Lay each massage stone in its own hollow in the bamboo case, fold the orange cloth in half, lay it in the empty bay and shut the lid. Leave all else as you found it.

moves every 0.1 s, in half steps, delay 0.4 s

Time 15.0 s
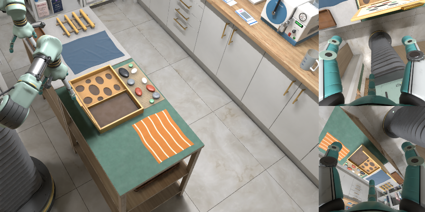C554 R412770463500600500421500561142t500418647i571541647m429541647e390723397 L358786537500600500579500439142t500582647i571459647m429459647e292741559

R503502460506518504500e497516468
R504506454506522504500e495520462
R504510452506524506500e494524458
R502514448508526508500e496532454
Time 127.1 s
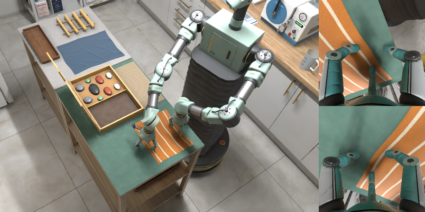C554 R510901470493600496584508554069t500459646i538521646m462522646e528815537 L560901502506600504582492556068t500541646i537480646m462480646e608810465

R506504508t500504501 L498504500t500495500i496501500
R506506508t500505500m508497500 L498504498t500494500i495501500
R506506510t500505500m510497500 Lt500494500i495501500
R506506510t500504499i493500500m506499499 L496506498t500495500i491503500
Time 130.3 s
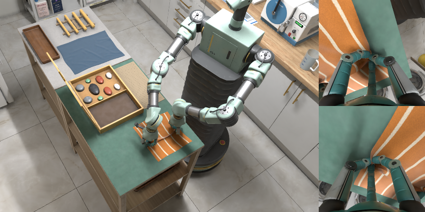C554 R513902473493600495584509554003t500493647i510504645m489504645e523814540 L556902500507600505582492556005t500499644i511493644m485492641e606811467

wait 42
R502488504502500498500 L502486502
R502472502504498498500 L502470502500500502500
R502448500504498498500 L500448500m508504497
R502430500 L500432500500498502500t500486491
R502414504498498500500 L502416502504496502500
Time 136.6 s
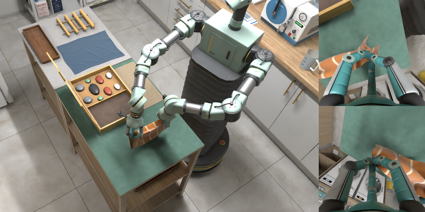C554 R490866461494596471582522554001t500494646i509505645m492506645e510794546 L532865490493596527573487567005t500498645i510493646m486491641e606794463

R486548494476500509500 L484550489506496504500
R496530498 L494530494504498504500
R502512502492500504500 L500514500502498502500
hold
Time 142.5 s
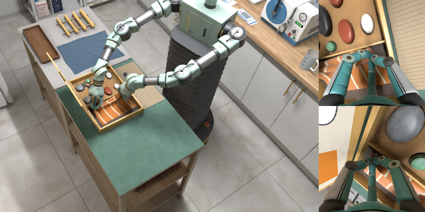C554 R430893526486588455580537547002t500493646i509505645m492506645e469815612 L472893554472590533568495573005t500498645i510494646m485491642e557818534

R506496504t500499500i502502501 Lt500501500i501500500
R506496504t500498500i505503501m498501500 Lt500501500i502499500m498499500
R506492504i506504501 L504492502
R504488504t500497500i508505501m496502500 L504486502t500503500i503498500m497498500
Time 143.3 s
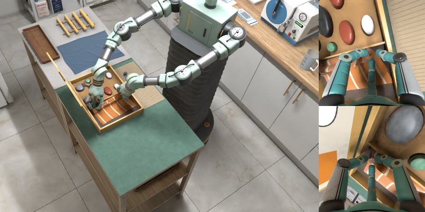C554 R430892526486588455580537548020t500481647i515508646m484509647e469815612 L472893555471590533568495573022t500519647i516491647m484491647e557818534

R504478502t500495500i508505500m495503500 L504480500t500505500i505497500m495497500
R506476502t500496500i504502500m496503500 L504478500t500503500i503499500m498499500
R506472500t500495500i500500499m495503500 L506474502t500506500i505497500m495497500
R506468502t500495500i499499500m495503500 L506468502t500503500i502499500m497498500
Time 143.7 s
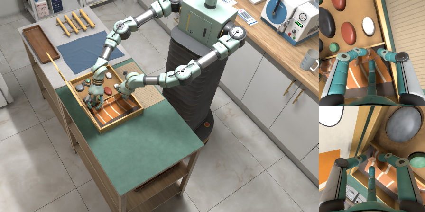C554 R430890526486588455580537548033t500476647i523514647m480512647e468813613 L472890555471590533568495573031t500524647i520488647m480488647e557817533

R506458502t500495500i501500500m495502500 L506460500t500506500i506497500m494497500
R506452502i501500500 L504454500
R506462502t500498500m498501500 L506464500
R506478502 L506478502
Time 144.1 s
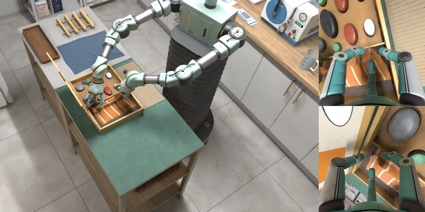C554 R430887526485588455580537547046t500470647i530517647m475515647e467811614 L472887555471590533568496573041t500529647i525486647m476486647e557815532

hold
hold
hold
hold
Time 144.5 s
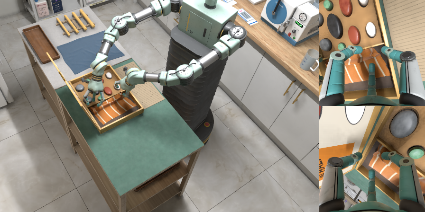C554 R430881526485588455580537547053t500466647i530517647m470517647e465807616 L472881555471590533568496573053t500534647i530483647m470483647e558811529

hold
R504496500
hold
R506496498 L504496500
R506496500
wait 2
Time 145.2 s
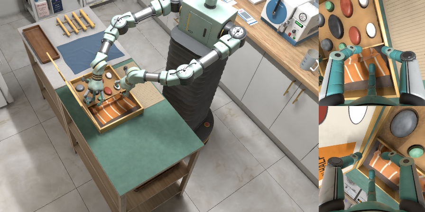C554 R430880526486588455580537547054t500465647i530517646m470517647e465807616 L472880555471590533568496573053t500535647i531483647m470483647e558810528

R512500502506512502500t500505500i496498500m505497500 L498500496494490504500t500494500i495502500m505503500
R520506505512526504500 L492506490490482506500
R526508503516536507500t500505500i496498500 L489510484486476509500t500498499i498501499m502501499
R528510503518538507500t500503499i496498499m504498499 L487510482484474509500t500495498i494504498m507504497
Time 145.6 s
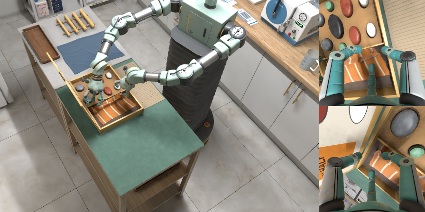C554 R430880526486588455580537547054t500465647i530517646m470517647e465807615 L472880555471590533568495573053t500535647i531483647m470483647e558810529

R524510503518540507500t500508497i490494496m510494496 L487512482484472509500t500499500i498501500m501500500
R524514503518540507500t500500501i499500500m501500500 L485514483484472509500
R520516505518540509500t500498501m498502501 L487518486484472511500i501499501m498499501
R520516503518538507500m495503502 L490522488484474509500t500501500
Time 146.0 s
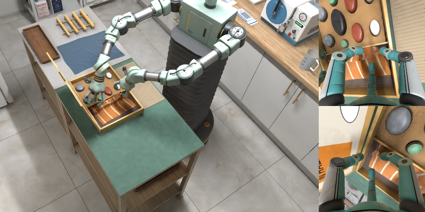C554 R432882527479590462584536540044t500470647i527515646m474515647e466805613 L470882553466591526562501578044t500530647i527484647m474485647e558810528

R518518503518538507500i502501501 L494528490488478508500
R516520501516536507500 L494532492492486506500
R514530503512526504500 L498536494
R512538502 L500534498
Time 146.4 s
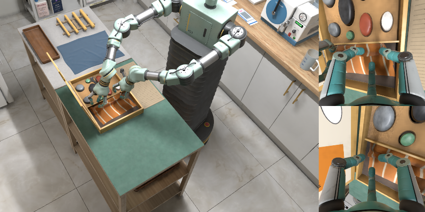C554 R435885527469592477590536523038t500472646i523514646m477513646e470804605 L467885549458590511548512587041t500529647i525486647m475486647e558811529

R510540504 L504528500
R506532504 L504520502
R504518504500500502500 L504510500
hold
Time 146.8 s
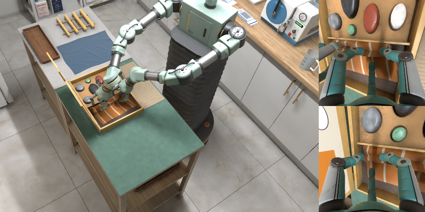C554 R437889528463593493592538508042t500471646i525515646m475515647e478807595 L465890547455589502539518590042t500529646i525485647m475486647e557814532

hold
hold
hold
R506494504
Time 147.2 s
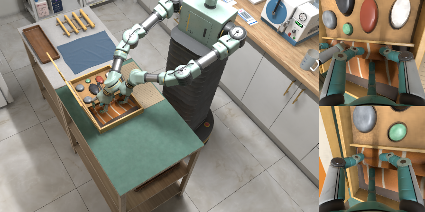C554 R437895528463593495592538506042t500471646i525515646m475515647e482812592 L465895547455589501539519590042t500529646i525485647m475486647e557817534

Rt500502499i497498499m503498499 L504496502t500498499i498501499m503501499
R506494506t500508497i489494496m511494496 L504498504498498500500t500493498i492505497m509505497
R506494506500500498500t500504500i496498500m504498500 Lt500496500i496502500m504502500
L504498504t500497501i498501501
R504496506498500498500t500501502i500500502m500500502 L504498504498500498500t500498501i499501501m501501501
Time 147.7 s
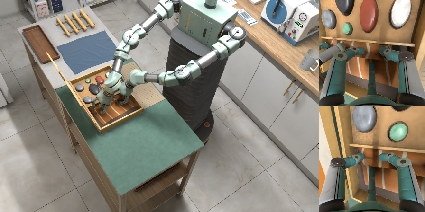C554 R437896528462592495592538506042t500471646i525515646m475515647e482812592 L465895547454589501539519590042t500529646i525485647m475486647e557817534

Rt500503501 Lt500501500i501500500m500500501
R502496506t500504500i497498500m504498500 L502496502496500498500t500496499i494503498m506503498
Rt500501500i499499500m501499500 L502496502t500497500i498501500m502501500
R502496506498498500500t500506497i492495496m508495496 Lt500496501i497501501m504502501
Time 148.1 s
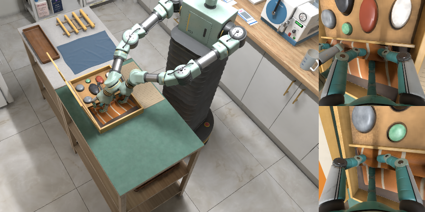C554 R437896528463593495592538506030t500476646i520512646m480512646e482812593 L465895547455589500538519590032t500524646i520488646m480488646e557817534

Rt500512495i485491492m515491492 L504498502498498498500t500497501i498501501m502501501
Rt500514493i482490490m518490490 L504498504t500496500i497502500m504502500
R504496504498500500500i488493493m512493493 L504498504496498498500t500495500i496503500m505503500
Rt500506498i491496496m509495496 L504498504t500495500i496502500
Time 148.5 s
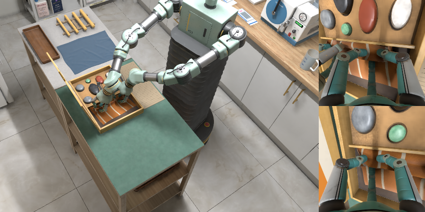C554 R437896529463593494593537506025t500479646i518511646m482510646e481812593 L464895548456590499539520590025t500521646i517490645m483490646e556817536

Lt500495500i496502500m505503500
R504496504t500506498m510496495 L504498502498500500500t500495500i496502500m505503500
R504496506498500498500t500507497i490495495m511495494 L504498502498500498500t500495500i496503500m505503499
Rt500508497i489495494 Lt500495500i496503500m505503499
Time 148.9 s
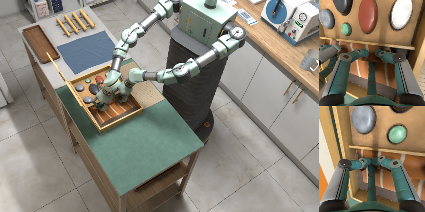C554 R437896529463593493593537507002t500489642i508503641m492503641e480812594 L464896548457590498538521590017t500517647i515491646m486492647e555817537

Lt500495500i496503500m505503500
Rt500508496m512494493 L504496502t500494500i495503500
Rt500508496i488494493 Lt500493499i494503499m506505498
Lt500492498i493503499m503502498
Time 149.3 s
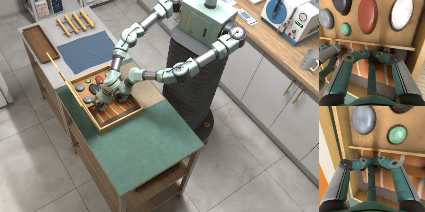C554 R437896529464593492593537506002t500490643i508503642m492503642e479812595 L464896548457590496538522590006t500510647i510494647m491495647e554817538

Lt500497498i492504499
Rt500509496 Lt500492496i493504496m509507495
Rm513494493 Lt500487493i486508490m517512490
Lt500482490i480511485m524515484
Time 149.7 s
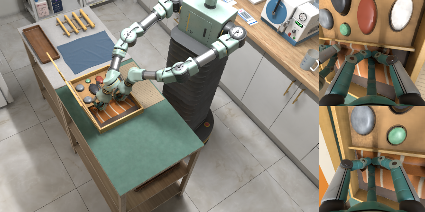C554 R437896529464593492593536506001t500490643i507503642m492503643e479812596 L464896549458591496538522590002t500508649i508496648m492494649e554816538

Rt500509495m513493492 Lt500480489i478512484m526516482
Ri487493492
Lt500481489
hold
Rt500510495
R504492502 L504490500
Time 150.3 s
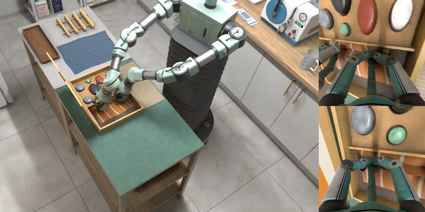C554 R437896529464593492593536506001t500490644i507503643m492503643e479812596 L464896549458591496538522590000t500506648i506497648m492494649e554816538

R504484500m514493492 L506484498
R504476500498498500500 L506474496
R506468500496498498500 L508468494
R506462498494498498500i486493492 L508464494
R508460498494498496500 L510462496
R508462498494500496500 L510464496
R508464498494500496500t500511494 L508464496e506488486
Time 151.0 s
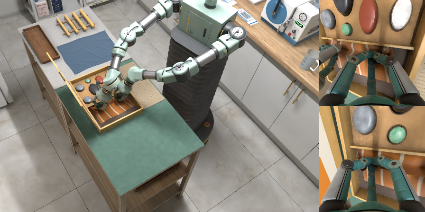C554 R437894529465593491593536506001t500490644i507503643m493503644e478811596 L464894548458591496538522590000t500506648i506497648m492493649e554815537

R506472498 L508472496
hold
R506490500
R504494502
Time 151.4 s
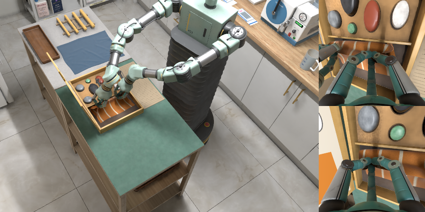C554 R437888528467594488594534506001t500490645i507503644m492503644e475807599 L465888547458591496538522590000t500506648i506497648m492493649e555811534

L504496500
hold
hold
hold
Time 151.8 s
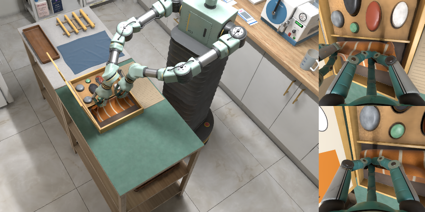C554 R438886528468594487594533505001t500490644i507503644m492503644e473805600 L465886547458591496538522590000t500506648i506497648m492493649e555810532

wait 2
R506484498498498500500 L506486496498500502500
R508472494496498498500 L508472492
R512456488494498496500 L512456486498500500500
R516446487494500496500 L517446485
R517436483492498496500 L519438483498500498500
R519430481492498496500 L519430481
R519426481492498494500 L521426479498500498500
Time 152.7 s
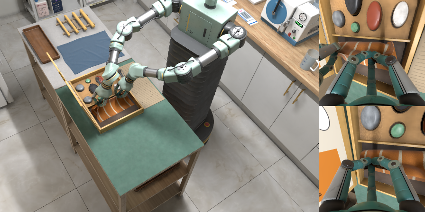C554 R438884527468594486594533506001t500490644i507503644m492503644e473804601 L466884546457590495538523590000t500506648i506497648m492493649e556809531

R521424479490498494500 L521426477498500498500
R523428473490498494500 L525430471
R529436467490498494500 L529436465498500498500
R536448455492498494500 L536448455
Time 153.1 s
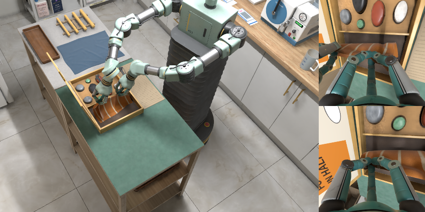C554 R440875524471594481595531505001t500490644i507503644m492503644e471798602 L468875543458591494538523589000t500506648i506497648m492493649e557802526

R542462447494498496500 L540460447496500498500
R544478444494500496500 L544478442496498498500
R544490444494500496500 L544490442
R540498449494500496500m515493491 L542500447498498498500
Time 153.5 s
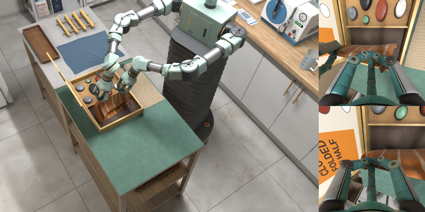C554 R443863520475594476596527505001t500490644i507503644m492503644e470792602 L471863538459591493538524589000t500506648i506497648m492493649e561793520

R536502457494498498500 L536500455498500498500
R529500467 L529500465498500498500
R523500477496498498500 L521500475
R514498487 L514500487
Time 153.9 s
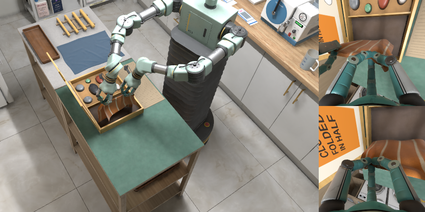C554 R450859510478593472597524504001t500490644i507503644m492503644e474791596 L478859529460591491538525589000t500506648i506497648m492493649e567788513

L508498494498500500500
hold
hold
hold
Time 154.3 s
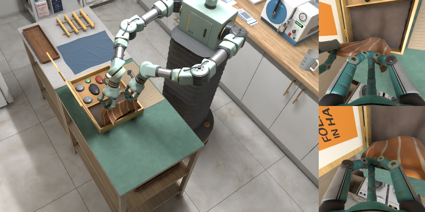C554 R455859503479593470597523505001t500490645i507503644m492503644e479793590 L483859522461592490538526589000t500506648i506497648m492493649e572788509

hold
hold
hold
R502498504
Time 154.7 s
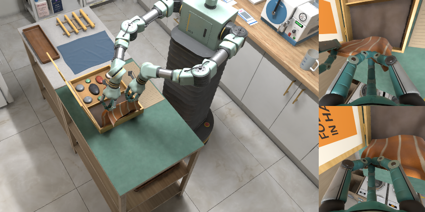C554 R455860502480593469597523505001t500490645i507503644m492503644e480793589 L483859521461592490538526589000t500506648i506497648m492493649e572788509

hold
hold
R504496504
hold
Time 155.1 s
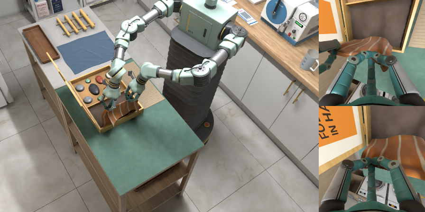C554 R455860502480593469597523505001t500490645i507503644m492503644e480793589 L483859521461592490538526589000t500506648i506497648m492493649e572788509

hold
hold
hold
hold
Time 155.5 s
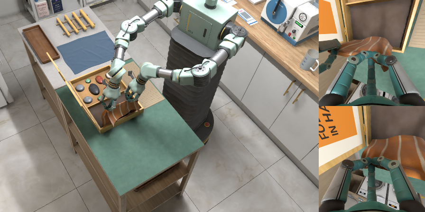C554 R455860502480593469597523505001t500490645i507503644m492503644e480793589 L483859521461592490538526589000t500506648i506497648m492493649e572788509

hold
hold
hold
R508488502500502502500 L506490498
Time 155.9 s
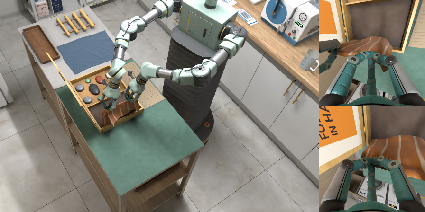C554 R455860502480593469597523505001t500490645i507503644m492503644e480793590 L483859521461592490538526589000t500506648i506497648m492493649e572788509

R512480500 L510482496502500500500
R518476497 L516478495
R520478495 L518480493
R516488497
R508496502 L508496500
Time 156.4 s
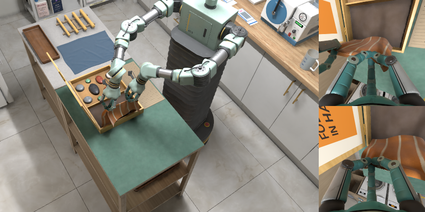C554 R455859502480593470597523505001t500490645i507503644m492503644e480793590 L483859521461592490538526589000t500506648i506497648m492493649e573788509

R498504512498500498500 L498506510498500498500
R489512522 L491512520
R483518531496500498500 L483520531496498498500
R479524537496500498500 L479526537496498498500
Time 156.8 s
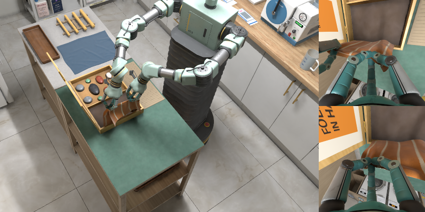C554 R458856501479593470597523504001t500490645i507503644m492503644e480791589 L486856519461592490538526589000t500506648i506497648m492493649e575786507

R477530541496500498500 L477530541
R476534543496500498500 L477534541496500498500
R476536543496498498500 L477536541496500498500
R479540541496498498500 L477538541
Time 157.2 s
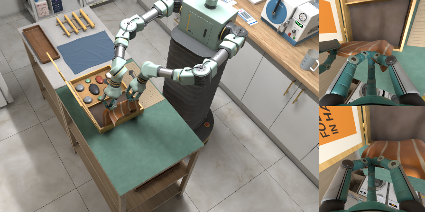C554 R456858503480593469597523504001t500490645i507503644m492503644e478792592 L484858521462592490538526589000t500506648i506497648m492493649e572786509

R477540541496498498500 L479540539e465542539
R477542539496500498500 L479540539498500500500e467544541
R479542539496500498500 L479542537
R481540537494500498500 L479540537498500500500
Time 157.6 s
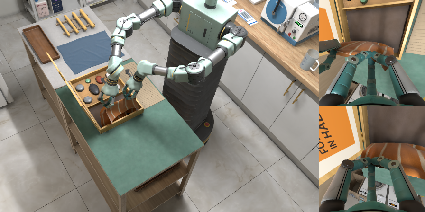C554 R452864510481592467598521503001t500490645i507503644m492503644e472796599 L480864528463592487538527588000t500506648i506497648m492493649e566790515

R479542539496500498500 L479542537
R479542539496498498500 L481542537498500498500
R479542539496498498500 L481542539
R479542539496500498500 L479542537496498500500
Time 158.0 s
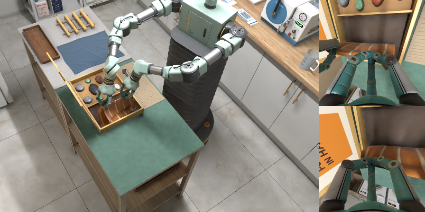C554 R447872516483592464598520504001t500490645i507503644m492503644e469801606 L475872535464592486538528588000t500506648i506497648m492493649e560796521

R479542537496500498500 L479542537
R479540537496500498500 L479540537498500500500
R481538535496498498500 L481538535498500500500
R483534533496498498500 L485534531
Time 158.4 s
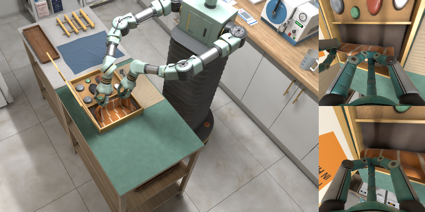C554 R443880523484591462598519504001t500490645i507503644m492503644e467806612 L471880541465593486538528588000t500506648i506497648m492493649e555802529

R485528527 L487528526498500500500
R491522522 L491520520
R497512514498500500500 L497510514
hold
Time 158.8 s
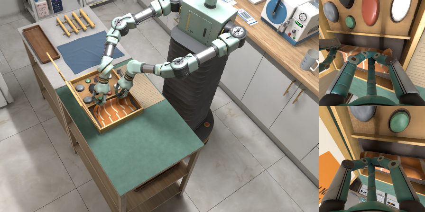C554 R439887529486590460598517504001t500490645i507503644m492503644e466811617 L467887547466593484538529588000t500506648i506497648m492493649e551808538

L504498502
hold
hold
hold
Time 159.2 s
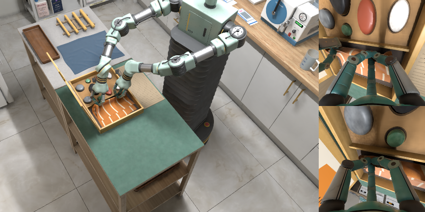C554 R436892533487590459599516504001t500490645i507503644m492503644e465814620 L464892551466593483538530587000t500506648i506497648m492493649e549811545

hold
hold
R504496500
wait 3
R510484492502500500500 L510486492
R517474483 L517476485
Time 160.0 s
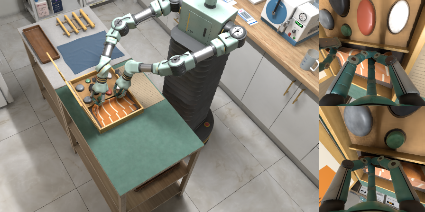C554 R436892533487590458599516504001t500490645i507503644m492503644e465814621 L464892551466593483538530587000t500506648i506497648m492493649e548812546

R523462473502500500500 L523464473
R527456467502500500500 L527458467
R529450461 L529450461502500500500
R532444457504500502500 L531444459
R532442457 L532442455502500500500
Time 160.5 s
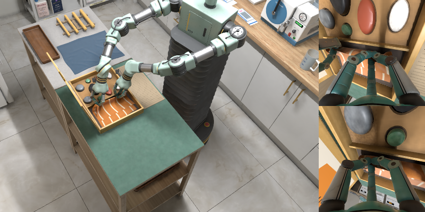C554 R437891532487590459599516504001t500490645i507503644m492503644e465813619 L465891550466593483538530587000t500506648i506497648m492493649e549810543

R534438455504500502500 L534440455502500502500
R534438457 L534440455
R536438455502500502500 L534440455502500502500
R536442453502502502500 L536444453
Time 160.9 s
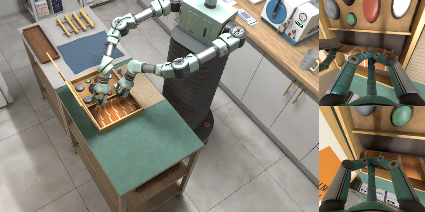C554 R441884525487591460599516504001t500490645i507503644m492503644e466809615 L469884544466593484538529588000t500506648i506497648m492493649e553804534

R538448451504502502500 L538450449502500500500
R538460447 L540460447504500500500e542482453
R540472447502500502500 L540472447e546492456
R538484451502500502500 L538484451
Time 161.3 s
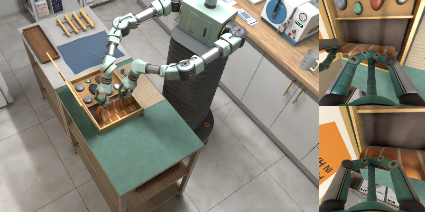C554 R446874517486591461598517504001t500490645i507503644m492503644e468803608 L474874536465592485538529588000t500506648i506497648m492493649e558797524

R533492459 L532492457502500502500
R525494469502500502500 L525496469
R519496479 L519498477
R512496488
